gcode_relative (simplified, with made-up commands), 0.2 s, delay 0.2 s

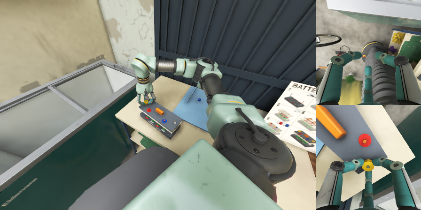R 492 -265 933, 1 -1 -100, 82 58 0, 23, tips 0 -20 144, 17 9 144, -16 10 145. L 391 331 1064, -1 0 -100, 83 -56 -1, 39, tips 0 28 147, 24 -14 147, -24 -14 147. Base. Head -37 47. Camera 89 -47 1391, 54 -41 -73, -60 -80 0

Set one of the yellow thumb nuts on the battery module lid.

T1 G91 G1 X0.0 Y0.0 Z0.0 A0.0 B0.0 C0.0 S25.9
T1 M100 (thumb) 0.0 -1.0 0.2
T1 M100 (index) 2.1 1.1 0.1
T1 M100 (middle) -2.1 1.1 0.1
T2 G91 G1 X0.0 Y0.0 Z0.0 A0.0 B0.0 C0.0 S39.1
